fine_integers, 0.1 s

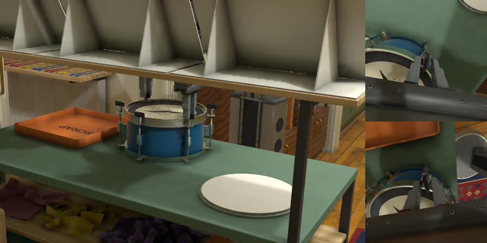R 431 -126 979, 0 0 -100, -99 -16 0, 22. L 538 153 979, 0 0 -100, 99 16 0, 22. Base. Camera 1731 1103 1386, -75 -61 -27, -64 77 3
43132,-12562,97890,23879,-20371,-14,2235,53764,15332,97896,-20356,-23924,-2,2167,0,0,0

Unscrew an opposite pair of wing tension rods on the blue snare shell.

43124,-12569,97907,23908,-20396,-42,2234,53769,15285,97887,-20303,-23967,2,2167,3,0,-1
